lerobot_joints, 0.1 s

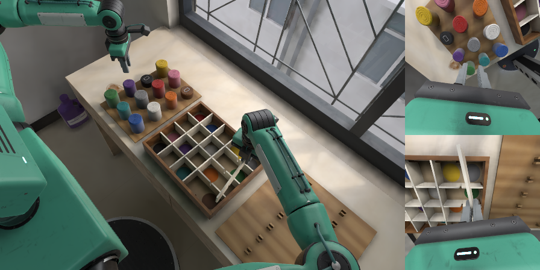R joints 95 36 -96 99 93 -86 52, 594 -145 126, 0 0 -100, 19 -98 0, 5. L joints 130 66 -123 113 106 -88 -3, 504 378 228, 0 -1 -100, -71 -71 1, 25. Torso joints 566. Base. Camera 191 -337 935, 38 38 -85, 73 -68 2
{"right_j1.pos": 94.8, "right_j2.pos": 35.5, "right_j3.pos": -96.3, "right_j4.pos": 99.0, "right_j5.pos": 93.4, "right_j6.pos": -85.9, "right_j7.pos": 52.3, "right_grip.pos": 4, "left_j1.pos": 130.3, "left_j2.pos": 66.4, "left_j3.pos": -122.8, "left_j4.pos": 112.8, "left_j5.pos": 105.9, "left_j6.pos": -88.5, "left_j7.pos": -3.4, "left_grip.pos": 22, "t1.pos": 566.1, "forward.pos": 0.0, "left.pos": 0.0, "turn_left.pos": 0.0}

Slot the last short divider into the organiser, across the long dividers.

{"right_j1.pos": 95.3, "right_j2.pos": 33.1, "right_j3.pos": -97.2, "right_j4.pos": 99.9, "right_j5.pos": 93.7, "right_j6.pos": -85.1, "right_j7.pos": 63.1, "right_grip.pos": 0, "left_j1.pos": 130.3, "left_j2.pos": 66.4, "left_j3.pos": -122.7, "left_j4.pos": 112.8, "left_j5.pos": 105.9, "left_j6.pos": -88.5, "left_j7.pos": -3.4, "left_grip.pos": 22, "t1.pos": 565.9, "forward.pos": 0.0, "left.pos": 0.0, "turn_left.pos": 0.0}
